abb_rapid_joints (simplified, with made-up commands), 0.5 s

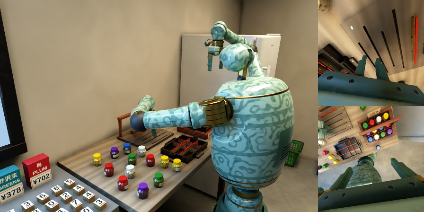R joints 147 40 -85 105 -100 145 -161, 332 -170 451, 0 0 -100, 0 -100 0, 110. L joints 83 34 -80 88 117 -96 -40, 531 129 61, -5 -25 -97, 86 -51 9, 26. Torso joints 282. Base. Camera -373 994 642, 67 -67 -31, -70 -71 1
T_ROB_R: MoveAbsJ [147.5,39.5,-84.8,104.8,-100.4,145.3,-161.3], v10, fine, tool0;
T_ROB_R: g_MoveTo 110.0;
T_ROB_L: MoveAbsJ [83.4,34.3,-80.1,88.4,117.0,-96.5,-40.0], v10, fine, tool0;
T_ROB_L: g_MoveTo 26.2;
Set_torso [282.1];
Set_base [0.0,0.0,0.0];

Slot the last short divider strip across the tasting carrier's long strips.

T_ROB_L: MoveAbsJ [84.1,28.5,-76.6,65.0,119.8,-94.1,-40.0], v200, fine, tool0;
Set_base [0.2,0.0,0.0];
